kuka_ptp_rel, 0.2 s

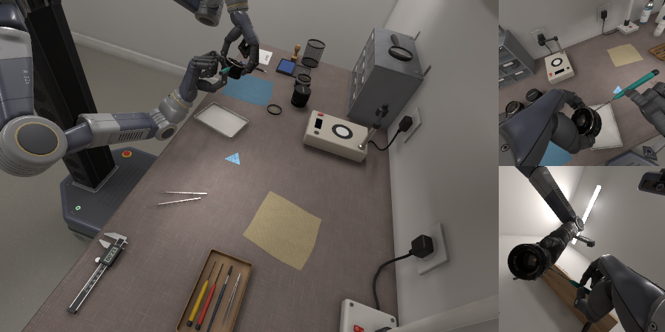R joints 40 56 -119 90 -114 -72 120, 493 9 228, 88 39 27, -41 36 84, 0, tips 17 36 107, 19 54 108, 7 46 63, -10 43 56, -22 42 51. L joints 38 63 -55 105 60 -99 56, 476 108 187, -23 -35 -91, -97 1 24, 55, tips 16 -14 125, 24 -83 125, 7 -84 125, -10 -43 55, -22 -42 51. Torso joints 536. Camera 685 -605 596, -8 65 -75, 94 30 16

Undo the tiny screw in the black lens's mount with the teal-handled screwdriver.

R: PTP_REL {A1 0.50, A2 -0.21, A3 0.07, A4 0.89, A5 0.81, A6 0.86, A7 -1.03}
R: GRIP(0.6)
L: GRIP(40.3)
